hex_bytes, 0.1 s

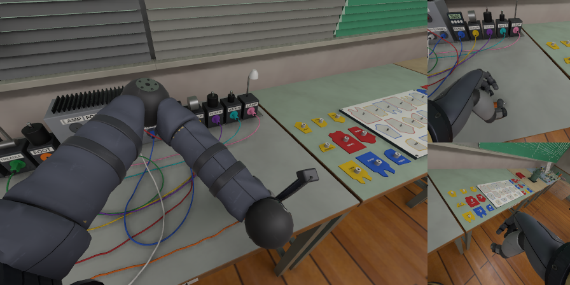R 488 207 143, -20 97 16, 64 1 77, 13, tips 15 27 125, 15 67 126, 7 43 74, -10 40 66, -22 39 60. L 144 456 278, 51 83 22, 49 -7 -87, 14, tips 17 -27 106, 17 -67 108, 6 -44 74, -10 -40 66, -22 -39 59. Base. Head 20 43. Camera 1297, 0 68 74, 100 0 0

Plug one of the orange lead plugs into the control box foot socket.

800800800800800800DD58008008008008008008008008008008008008008008007C88348187F87C58B1DB1800800800800800800800800800800800800800800800800800800800800
